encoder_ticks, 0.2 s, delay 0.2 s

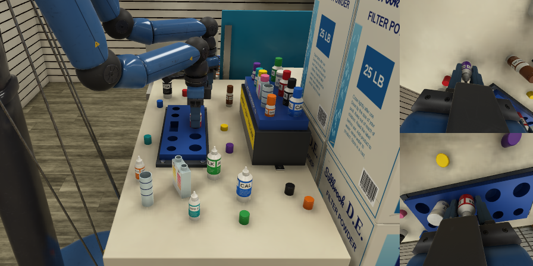R joints -37 12 80 0 -92 49, 427 41 52, 0 0 -100, -22 -98 0, 43. L joints 13 17 73 0 -89 5, 524 321 47, 0 0 -100, 30 -95 0, 23. Torso joints 845. Base. Camera 235 -916 566, 18 85 -50, 98 -20 1
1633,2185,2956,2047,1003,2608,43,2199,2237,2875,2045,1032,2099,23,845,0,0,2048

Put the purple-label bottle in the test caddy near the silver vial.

1632,2185,3072,2047,888,2608,43,2134,2118,3112,2045,916,2004,0,845,0,0,2048
